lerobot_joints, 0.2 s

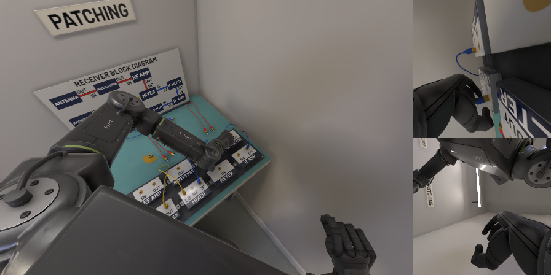R joints -50 11 16 135 157 -60 -154, 277 -187 1086, 91 42 8, -24 35 91, 12, tips 14 22 90, 14 57 91, 5 36 63, -8 34 55, -18 33 50. L joints 72 35 -118 109 -13 -70 50, 533 122 893, 68 47 -57, -61 79 -7, 14, tips 14 -21 91, 14 -58 92, 5 -37 61, -8 -34 55, -18 -33 49. Torso joints 788. Base. Head 22 53. Camera 120 29 1450, 56 23 -80, 38 -92 0
{"right_j1.pos": -50.3, "right_j2.pos": 10.9, "right_j3.pos": 16.5, "right_j4.pos": 134.7, "right_j5.pos": 157.5, "right_j6.pos": -59.8, "right_j7.pos": -154.1, "right_grip.pos": 15, "right_thumb_x.pos": 14.1, "right_thumb_y.pos": 21.9, "right_thumb_z.pos": 90.4, "right_index_x.pos": 14.3, "right_index_y.pos": 57.0, "right_index_z.pos": 91.3, "right_middle_x.pos": 5.3, "right_middle_y.pos": 36.4, "right_middle_z.pos": 62.8, "right_ring_x.pos": -8.2, "right_ring_y.pos": 33.8, "right_ring_z.pos": 55.4, "right_little_x.pos": -18.0, "right_little_y.pos": 32.6, "right_little_z.pos": 50.1, "left_j1.pos": 72.1, "left_j2.pos": 35.1, "left_j3.pos": -118.4, "left_j4.pos": 109.3, "left_j5.pos": -13.0, "left_j6.pos": -69.9, "left_j7.pos": 50.2, "left_grip.pos": 17, "left_thumb_x.pos": 14.2, "left_thumb_y.pos": -20.7, "left_thumb_z.pos": 90.8, "left_index_x.pos": 14.1, "left_index_y.pos": -57.9, "left_index_z.pos": 91.6, "left_middle_x.pos": 5.5, "left_middle_y.pos": -36.9, "left_middle_z.pos": 61.4, "left_ring_x.pos": -8.2, "left_ring_y.pos": -33.8, "left_ring_z.pos": 54.8, "left_little_x.pos": -17.8, "left_little_y.pos": -32.7, "left_little_z.pos": 49.3, "t1.pos": 788.2, "forward.pos": 0.0, "left.pos": 0.0, "turn_left.pos": 0.0, "pan.pos": 22.3, "tilt.pos": 53.1}

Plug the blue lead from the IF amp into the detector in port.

{"right_j1.pos": -50.3, "right_j2.pos": 10.9, "right_j3.pos": 16.4, "right_j4.pos": 134.6, "right_j5.pos": 157.4, "right_j6.pos": -59.8, "right_j7.pos": -154.1, "right_grip.pos": 15, "right_thumb_x.pos": 14.0, "right_thumb_y.pos": 21.3, "right_thumb_z.pos": 90.5, "right_index_x.pos": 14.2, "right_index_y.pos": 56.9, "right_index_z.pos": 91.3, "right_middle_x.pos": 5.3, "right_middle_y.pos": 36.4, "right_middle_z.pos": 63.2, "right_ring_x.pos": -8.3, "right_ring_y.pos": 34.0, "right_ring_z.pos": 54.8, "right_little_x.pos": -17.7, "right_little_y.pos": 32.6, "right_little_z.pos": 49.4, "left_j1.pos": 72.1, "left_j2.pos": 35.1, "left_j3.pos": -118.4, "left_j4.pos": 109.3, "left_j5.pos": -13.0, "left_j6.pos": -69.9, "left_j7.pos": 50.2, "left_grip.pos": 15, "left_thumb_x.pos": 14.1, "left_thumb_y.pos": -21.3, "left_thumb_z.pos": 90.9, "left_index_x.pos": 14.1, "left_index_y.pos": -56.6, "left_index_z.pos": 91.6, "left_middle_x.pos": 5.5, "left_middle_y.pos": -37.1, "left_middle_z.pos": 61.7, "left_ring_x.pos": -8.3, "left_ring_y.pos": -33.9, "left_ring_z.pos": 54.9, "left_little_x.pos": -17.7, "left_little_y.pos": -32.7, "left_little_z.pos": 49.7, "t1.pos": 788.3, "forward.pos": 0.0, "left.pos": 0.1, "turn_left.pos": 0.0, "pan.pos": 22.3, "tilt.pos": 53.1}
